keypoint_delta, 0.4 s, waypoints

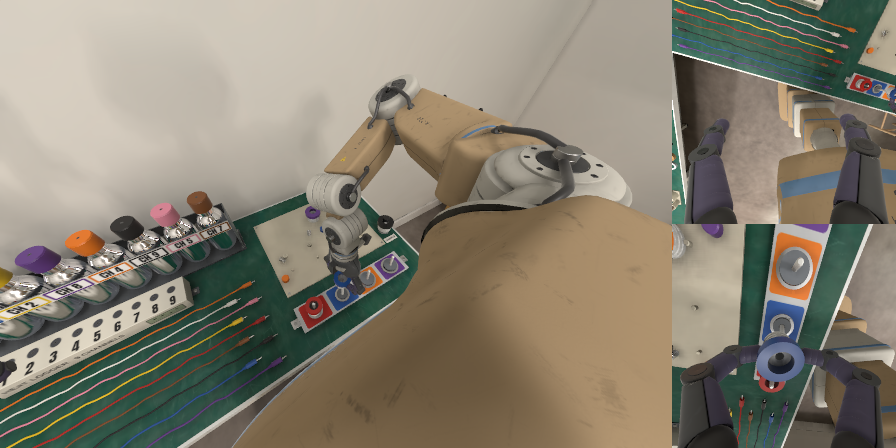R 22 568 262, 2 100 -2, 66 -3 -75, 36, tips 0 -29 131, 0 23 129. L -330 216 -36, 0 100 0, 65 0 76, 126, tips 0 75 146, 0 -74 147. Base. Head -49 51. Camera 664, 0 77 63, 100 0 0

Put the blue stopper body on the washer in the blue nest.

R497506506524503468503495491t500509498i500488496 L500500500500500501500500501 B500500500 E500500
